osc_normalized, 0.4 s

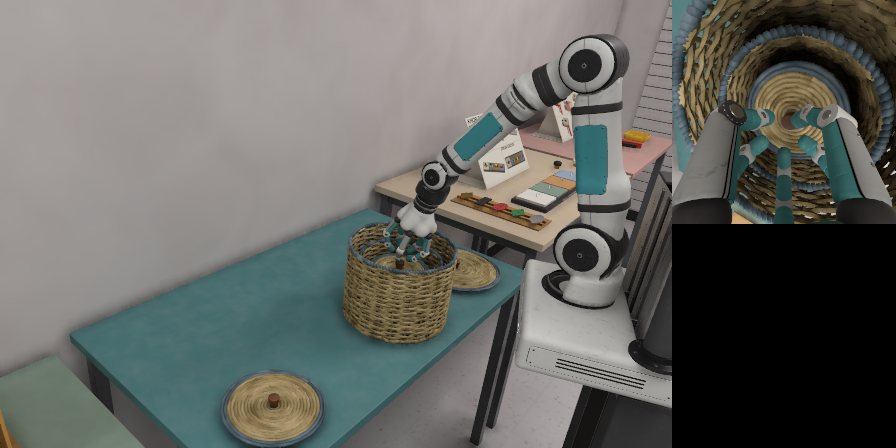R 469 -165 960, 28 -12 -95, -49 83 -25, 40, tips 0 -31 146, 26 -8 145, 15 21 145, -15 21 145, -26 -9 145. Base. Camera 251 1093 1621, 28 -86 -43, -94 -34 7

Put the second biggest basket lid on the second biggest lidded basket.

[0.105, 0.358, 0.385, 0.002, -0.023, 0.213, 0.31, 0.000, 0.012, 0.005, 0.000, 0.000, 0.000, 0.006, 0.004, 0.001, 0.000, 0.000, 0.000, -0.001, -0.002, 0.006, 0.000, 0.000, 0.000]
